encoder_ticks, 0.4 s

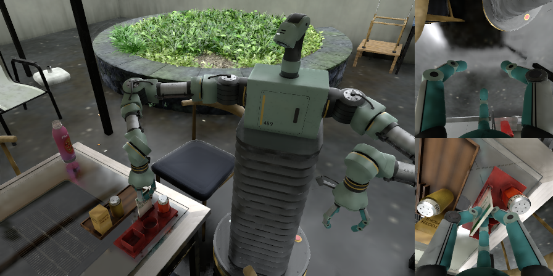R joints 88 77 -107 111 106 -88 -13, 388 -449 856, 1 -3 -100, 27 96 -3, 1, tips 0 -12 147, 6 3 146, -6 3 145. L joints 73 53 -68 134 135 -129 135, 360 231 955, 0 0 -100, -98 -18 0, 70, tips 0 44 147, 37 -21 146, -37 -21 147. Torso joints 366. Base. Camera 1021 24 1660, -78 -26 -57, -32 95 -1
3052,2929,835,3313,3259,1051,1897,1,0,-12,147,6,3,146,-6,3,145,2878,2655,1278,3574,3583,580,3586,70,0,44,147,37,-21,146,-37,-21,147,366,0,0,2048

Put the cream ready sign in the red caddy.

3060,2933,838,3319,3268,1039,1902,0,0,-13,147,7,3,146,-7,4,145,2878,2655,1279,3574,3584,580,3586,70,0,44,147,37,-21,147,-37,-21,147,366,0,0,2048
